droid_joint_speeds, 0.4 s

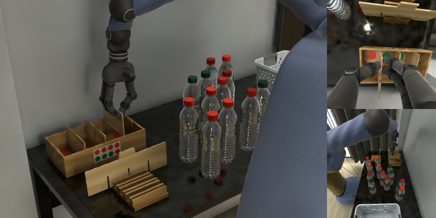R joints 115 17 -119 97 -62 22 89, 783 15 911, -1 8 -100, 15 99 8, 0, tips 0 -11 175, 15 9 177, -15 9 178. Torso joints 597. Camera -353 852 1643, 65 -60 -46, -68 -73 -2

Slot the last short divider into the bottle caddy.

[-0.07, 0.00, -0.04, 0.08, 0.08, -0.21, 0.07, 1.00, 0.000, 0.000, 0.000, 0.000, 0.000, 0.000, 0.000, 0.000, 0.000, 0.001]
